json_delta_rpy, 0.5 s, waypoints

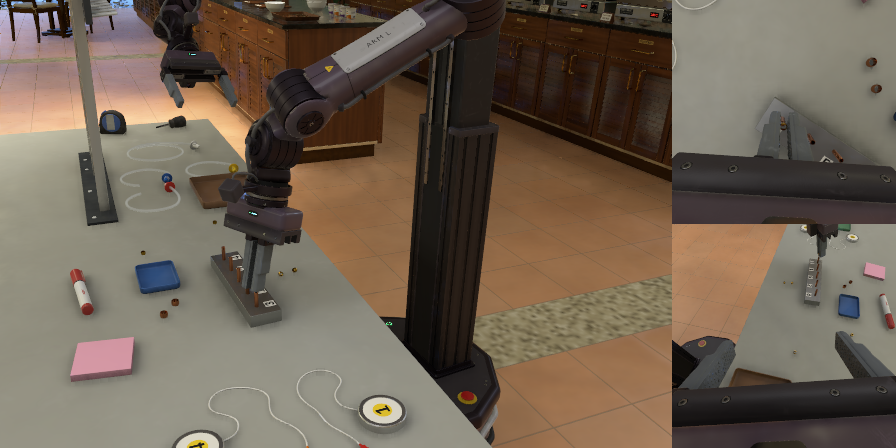R 454 -106 232, -8 81 -58, 98 18 12, 110. L 534 368 65, 23 12 -97, 45 -89 0, 8. Camera 816 1170 531, -42 -81 -40, -89 46 2

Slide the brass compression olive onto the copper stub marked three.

{"right": {"position": {"x": 0.1, "y": 0.3, "z": -0.1}}, "left": {"position": {"x": 0.2, "y": 0.4, "z": -4.1}, "rotation": {"roll": -0.1, "pitch": 0.0, "yaw": 0.0}, "grip": 0.00}}
